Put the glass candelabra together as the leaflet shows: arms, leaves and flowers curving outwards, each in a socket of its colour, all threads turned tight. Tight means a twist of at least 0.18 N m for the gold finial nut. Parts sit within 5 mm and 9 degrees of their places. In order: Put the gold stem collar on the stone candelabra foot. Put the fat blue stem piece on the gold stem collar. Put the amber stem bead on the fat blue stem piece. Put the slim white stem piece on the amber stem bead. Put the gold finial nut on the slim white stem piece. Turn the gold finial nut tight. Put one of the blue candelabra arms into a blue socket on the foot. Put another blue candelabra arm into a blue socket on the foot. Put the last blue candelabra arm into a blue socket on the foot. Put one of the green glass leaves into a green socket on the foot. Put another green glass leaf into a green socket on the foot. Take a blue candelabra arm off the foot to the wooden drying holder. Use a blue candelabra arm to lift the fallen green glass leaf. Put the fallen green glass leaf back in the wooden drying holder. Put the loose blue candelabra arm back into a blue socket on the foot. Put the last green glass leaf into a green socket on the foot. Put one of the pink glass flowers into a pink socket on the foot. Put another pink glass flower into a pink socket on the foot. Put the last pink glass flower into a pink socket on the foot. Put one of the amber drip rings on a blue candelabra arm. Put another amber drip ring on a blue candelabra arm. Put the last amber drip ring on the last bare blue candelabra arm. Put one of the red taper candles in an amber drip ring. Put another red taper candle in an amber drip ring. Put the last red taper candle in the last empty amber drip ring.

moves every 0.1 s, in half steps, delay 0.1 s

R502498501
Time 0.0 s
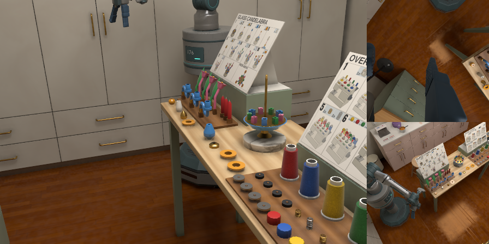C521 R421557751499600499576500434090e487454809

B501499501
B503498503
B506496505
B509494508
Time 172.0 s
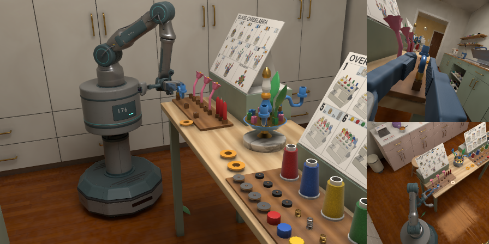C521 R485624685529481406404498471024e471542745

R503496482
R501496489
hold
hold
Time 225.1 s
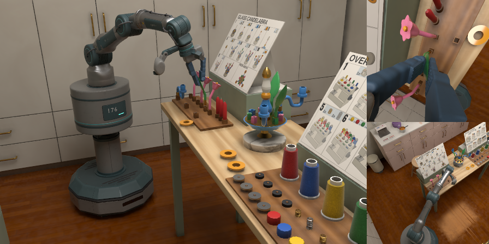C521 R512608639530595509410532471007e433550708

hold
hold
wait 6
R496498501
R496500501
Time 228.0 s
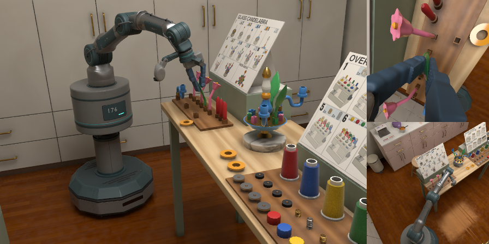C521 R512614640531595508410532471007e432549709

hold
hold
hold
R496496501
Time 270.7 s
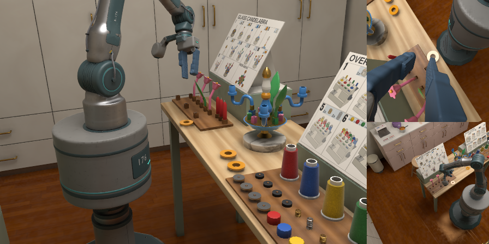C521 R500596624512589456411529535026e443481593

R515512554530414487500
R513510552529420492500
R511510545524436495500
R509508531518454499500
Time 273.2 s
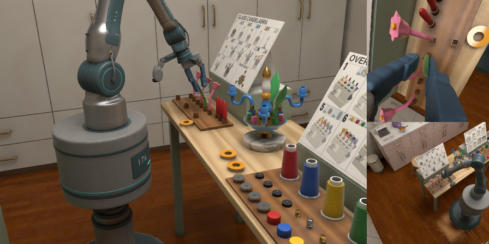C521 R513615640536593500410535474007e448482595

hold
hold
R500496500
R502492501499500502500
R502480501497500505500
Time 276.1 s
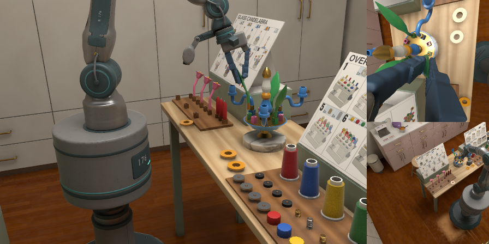C521 R546585557531594487406532507007e442478569

R498498501
hold
hold
hold
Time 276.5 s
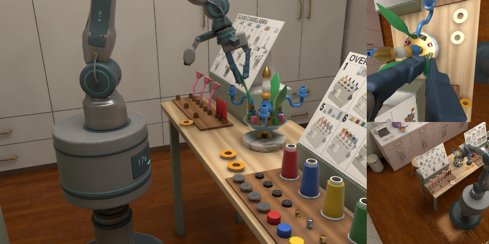C521 R546585557532594486406533507007e443478569

R498506501500498500500
R501514502498496501500
R501516502498496501500
R498514501500498500500
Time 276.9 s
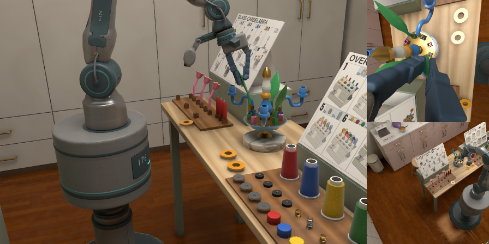C521 R547587557532594486406533505007e444478569

R498516499
R498520499
R498522499
R498520501
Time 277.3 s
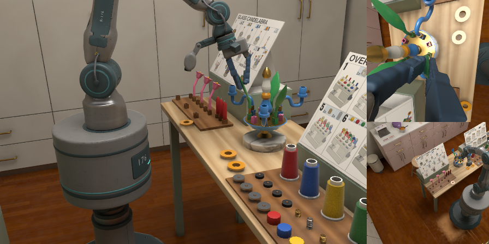C521 R547591557532594487406533505007e447479569

R498512501
hold
hold
hold
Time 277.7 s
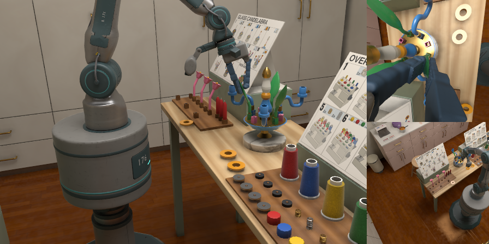C521 R547594557532594487406533505007e448479569

R498496499500500500517
hold
hold
hold
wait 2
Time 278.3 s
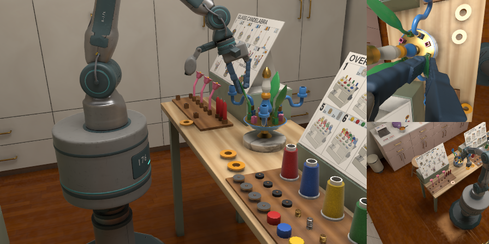C521 R547594557532594487406532505007e448479569

hold
hold
hold
R498498501
R494498500
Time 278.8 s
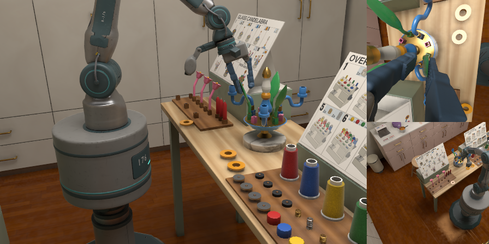C521 R547594557532594487406532505024e448479569

R488498501
R482490501
R480476502
R475458501
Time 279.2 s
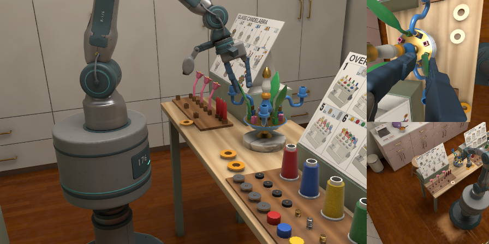C521 R544593557532594487406533505024e446479569

R471442502
R472440510501504502500
R477454528501510504500
R482480555502522508500
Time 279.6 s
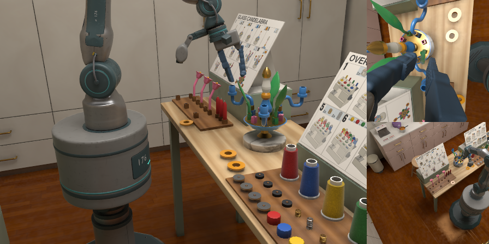C521 R539581560530594486405532508024e435477569

R487506585505536509500
R487522608508546512500
R487530620510550514500
R483530623512552513536
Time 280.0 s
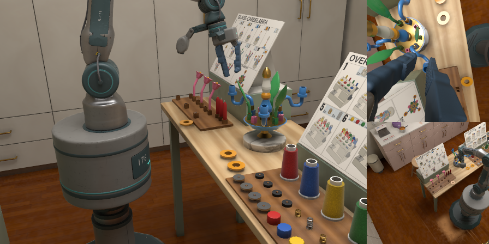C521 R537585580518597483410523537024e442478573

R480530624513554511500
R478526625515554508500
R478522627517554508500
R480522626516554506500
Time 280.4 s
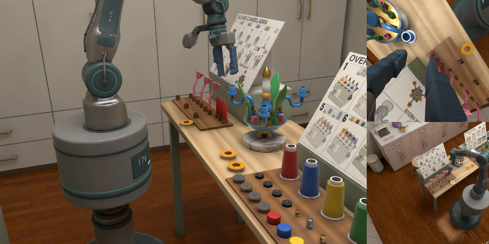C521 R533590605506599487429513570060e452481581

R484524625516556506500
R486528617516552504500
R487532601515546500500
R490532576512536499500
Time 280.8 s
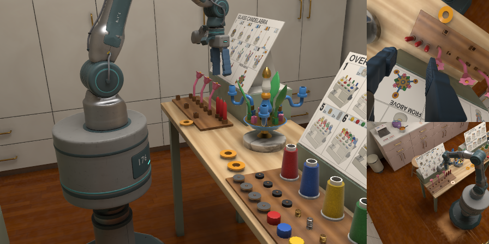C521 R530596629500600495459505591060e459485590

R492528550510524499500
R496518528506514500500
hold
hold
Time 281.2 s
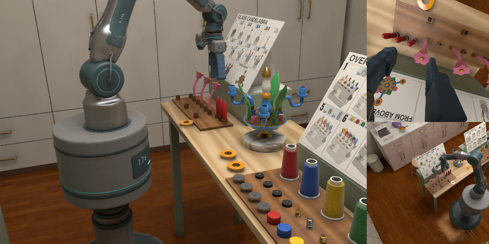C521 R529601636500600499470501596060e461486593

hold
hold
R498508507501500498494
R496520514
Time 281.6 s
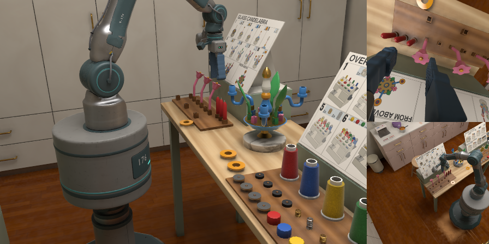C521 R529601637500600499470501595060e461486593

R495528512502500499500
R498530501
R500528494
R500520492
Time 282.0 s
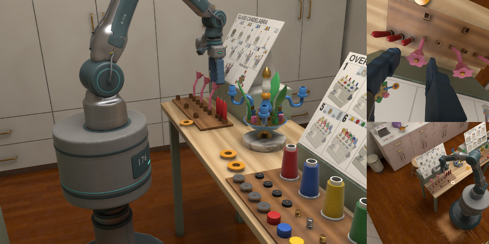C521 R529608638500600500470500595054e464488595

R498510494
R497502497500500500476
hold
hold
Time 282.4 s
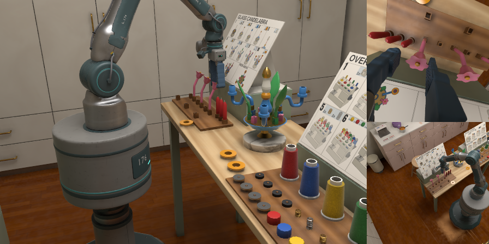C521 R529609637500600500470500595050e465488596

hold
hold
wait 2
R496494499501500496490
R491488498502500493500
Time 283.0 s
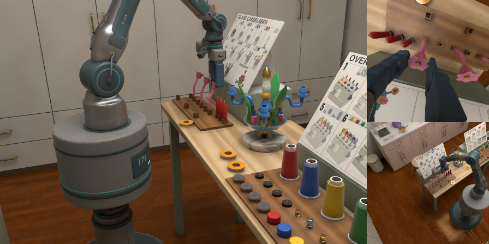C521 R529609637500600500470500595037e464488596

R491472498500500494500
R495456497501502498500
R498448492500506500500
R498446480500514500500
